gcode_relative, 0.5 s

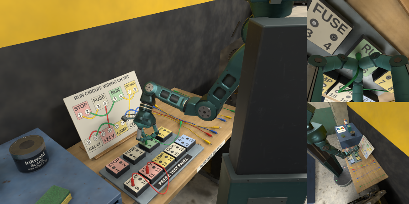R 229 384 66, 0 1 -100, 86 -51 0, 3, tips 0 -8 137, 9 5 137, -9 5 136. Base. Camera -655 310 757, 87 3 -48, 1 -100 -4

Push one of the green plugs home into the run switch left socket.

G91 G1 X0.6 Y1.3 Z14.3 A0.8 B-0.2 C0.1 S0.0
M100 (thumb) 0.0 -24.0 17.7
M100 (index) 23.6 13.6 26.3
M100 (middle) -23.6 13.6 26.2
